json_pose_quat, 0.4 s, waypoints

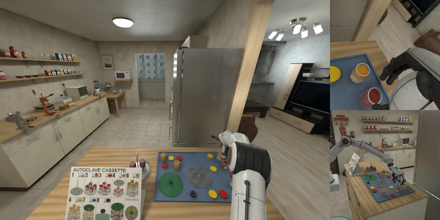R 737 -355 117, 0 1 -100, 57 -82 -1, 60, tips 21 26 177, 33 107 178, 9 107 178, -14 57 94, -30 56 85. Base. Camera 35 154 819, 93 0 -37, 0 -100 0
{"arm": {"position": [0.737, -0.355, 0.117], "rotation": [0.006, -0.955, -0.298, 0.000], "gripper": 0.060, "thumb": [0.021, 0.026, 0.177], "index": [0.033, 0.107, 0.178], "middle": [0.009, 0.107, 0.178], "ring": [-0.014, 0.057, 0.094], "little": [-0.030, 0.056, 0.085]}, "base": [0.000, 0.000, 0.000]}

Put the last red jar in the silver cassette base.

{"arm": {"position": [0.738, -0.356, 0.069], "rotation": [0.001, -0.956, -0.292, -0.001], "thumb": [0.021, 0.025, 0.177]}}
